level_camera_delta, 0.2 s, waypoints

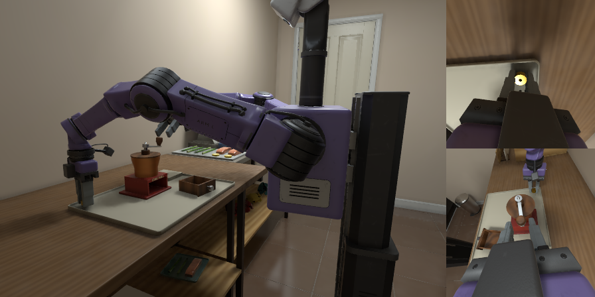R -217 127 994, -31 54 -78, -93 0 37, 35. L -399 298 754, 0 100 0, -74 0 67, 25. Base. Camera 324, 0 18 98, 100 -1 0

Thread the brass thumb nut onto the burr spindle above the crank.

R501500500 L509453508500500500475 B500500500
